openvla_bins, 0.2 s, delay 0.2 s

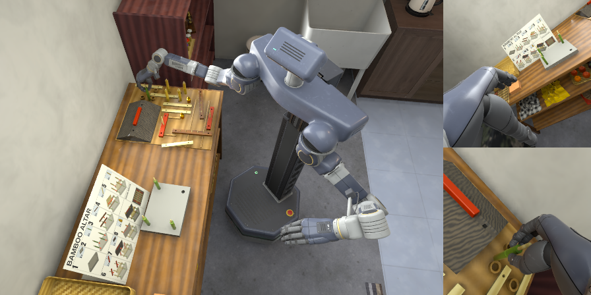R -425 -333 1698, 0 53 85, -99 12 -7, 9, tips 15 35 124, 23 60 125, 6 59 125, -9 40 60, -21 39 55. L 258 280 978, -24 50 83, 97 18 17, 96, tips 15 12 123, 21 -106 124, 4 -106 125, -13 -107 122, -28 -104 102. Base. Camera 1374, 0 -53 -85

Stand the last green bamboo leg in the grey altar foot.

136 131 96 128 128 128 0 128 128 128 128 128 128 128 128 128 128 129 128 128 128 128 128 128 128 128 128 128 255 128 128 128 128 128 128 128 128 128 128 128 128 128 128 128 128 128 128
